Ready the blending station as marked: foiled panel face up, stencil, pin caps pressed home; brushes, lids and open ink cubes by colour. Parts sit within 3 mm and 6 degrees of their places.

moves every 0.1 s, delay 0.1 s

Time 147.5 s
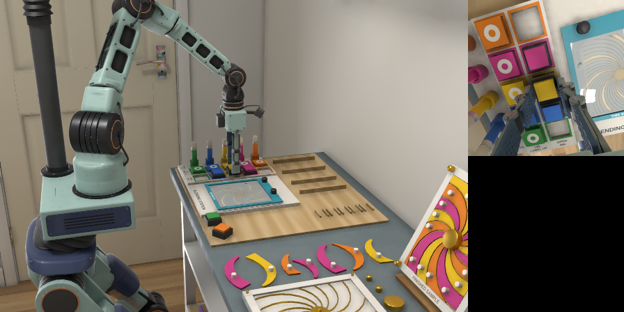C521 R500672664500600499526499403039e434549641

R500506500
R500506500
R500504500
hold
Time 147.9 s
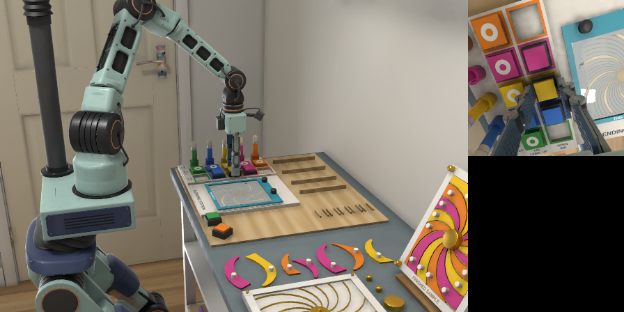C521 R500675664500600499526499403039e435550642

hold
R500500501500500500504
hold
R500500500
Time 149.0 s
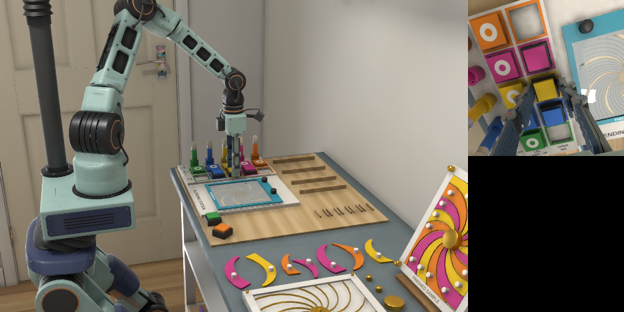C521 R500674664500600499526499403043e435550642

R498474471500494500500e492480476
R496483448500488500512e496476466
R495490435500486501500e500476460
R495496431500485501500e502479459
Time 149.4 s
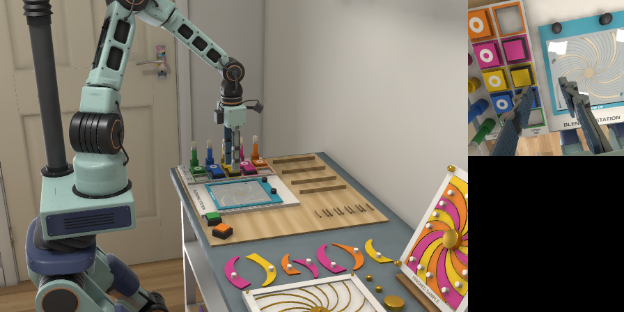C521 R498664649500600500537500407051e432541631

R495499430499484500500
R495498431499485500500
R494498432499485500500
R495498431499484500500
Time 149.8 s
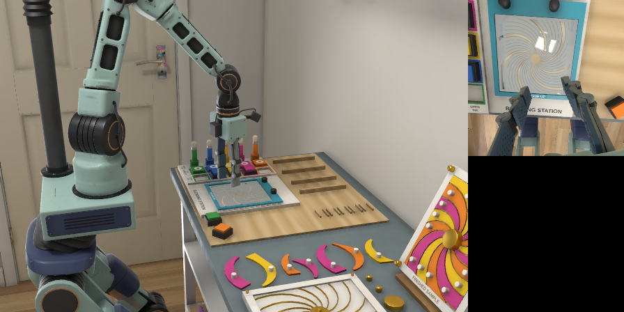C521 R495663615500600501560501420055e432531608

R495498430498484500500
R495499431498485500500
R496503438499486500500
R497508446499488500500e512502498
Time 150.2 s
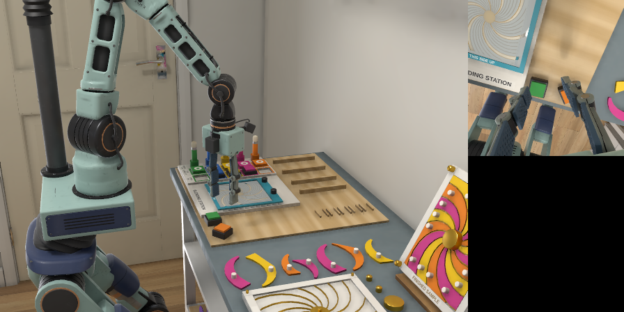C521 R492663586500600501577501437055e432529595

R499517467498493501500e522506511
R500523486e526508515
R501517495e518506511
Re506502505
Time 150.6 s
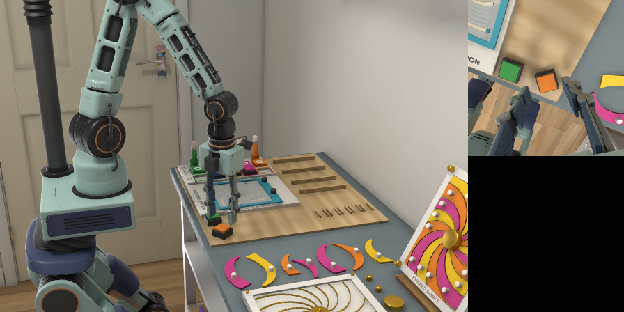C521 R491670577498600500581501442055e441532599

hold
R500500500
R500501500
R500506500500499500500
R501512500
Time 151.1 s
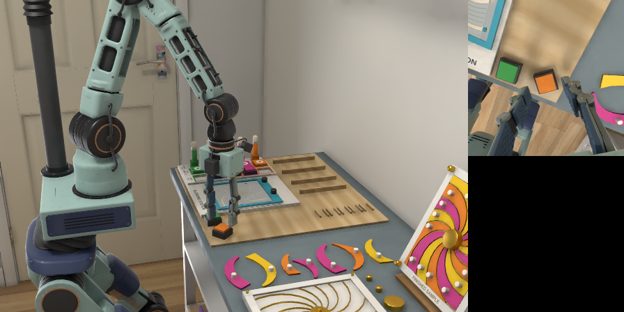C521 R491671577499600500581501442055e442532600

R501514500
R500512500
R499509500
R500506499
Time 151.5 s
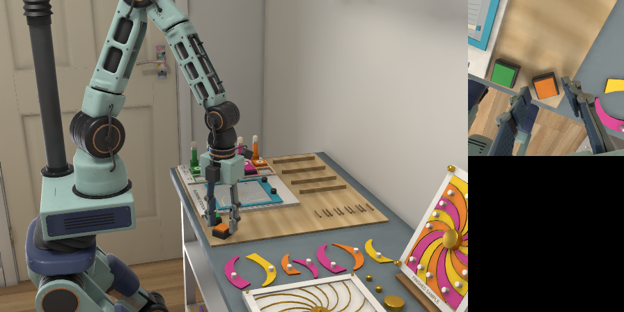C521 R491676577499600500582501442055e448534601

R500503500
R500502500
hold
hold
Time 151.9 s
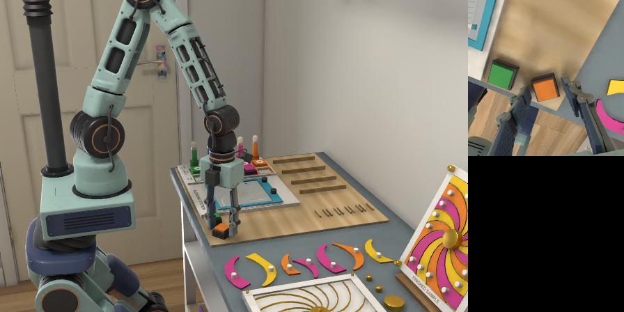C521 R491678577499600500582501442055e449535601

hold
R500500500500499499481
hold
R500500500500500500500
hold
